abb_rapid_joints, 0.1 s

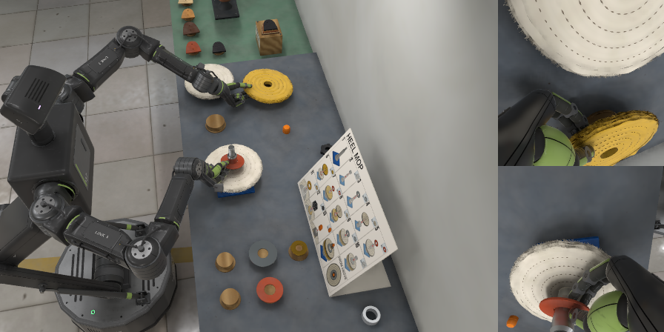R joints 95 39 -92 108 -98 54 31, 540 -31 923, 68 68 -28, -28 -12 -95, 5, tips 15 38 124, 26 56 125, 6 60 124, -10 43 56, -22 42 51. L joints 103 48 -122 86 51 -45 -103, 677 365 868, 96 24 -11, 11 2 99, 11, tips 15 -33 124, 24 -59 125, 6 -59 125, -10 -42 56, -22 -41 51. Torso joints 301. Base. Camera 498 -975 2182, 7 59 -80, 99 -15 -2
T_ROB_R: MoveAbsJ [95.2,39.4,-92.4,107.7,-98.2,54.4,31.1], vmax, fine, tool0;
T_ROB_R: g_MoveTo 4.8;
T_ROB_R: Set_thumb [14.9,38.0,124.1];
T_ROB_R: Set_index [25.6,55.9,125.2];
T_ROB_R: Set_middle [6.2,59.7,124.2];
T_ROB_R: Set_ring [-10.2,42.7,55.9];
T_ROB_R: Set_little [-22.2,42.1,50.9];
T_ROB_L: MoveAbsJ [102.6,47.6,-121.7,85.9,50.9,-45.4,-103.3], vmax, fine, tool0;
T_ROB_L: g_MoveTo 10.9;
T_ROB_L: Set_thumb [14.8,-32.9,124.2];
T_ROB_L: Set_index [23.6,-58.9,125.0];
T_ROB_L: Set_middle [5.8,-58.6,124.6];
T_ROB_L: Set_ring [-9.7,-41.8,56.2];
T_ROB_L: Set_little [-22.0,-41.5,51.1];
Set_torso [301.0];
Set_base [0.0,0.0,0.0];

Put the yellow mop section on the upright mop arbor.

T_ROB_R: MoveAbsJ [98.1,34.4,-93.5,103.3,-94.0,62.4,29.0], vmax, fine, tool0;
T_ROB_R: g_MoveTo 23.4;
T_ROB_R: Set_thumb [14.9,28.8,124.2];
T_ROB_R: Set_index [25.3,65.5,125.3];
T_ROB_R: Set_middle [6.2,70.7,125.2];
T_ROB_R: Set_ring [-10.2,41.7,60.0];
T_ROB_R: Set_little [-22.3,41.1,53.9];
T_ROB_L: MoveAbsJ [106.7,49.1,-120.7,89.8,53.2,-47.4,-106.7], vmax, fine, tool0;
T_ROB_L: g_MoveTo 0.0;
T_ROB_L: Set_thumb [16.9,-54.1,116.0];
T_ROB_L: Set_index [22.5,-50.9,122.5];
T_ROB_L: Set_middle [5.4,-50.5,121.4];
T_ROB_L: Set_ring [-9.8,-43.5,55.6];
T_ROB_L: Set_little [-21.6,-41.5,50.9];
Set_base [0.2,-0.1,0.0];
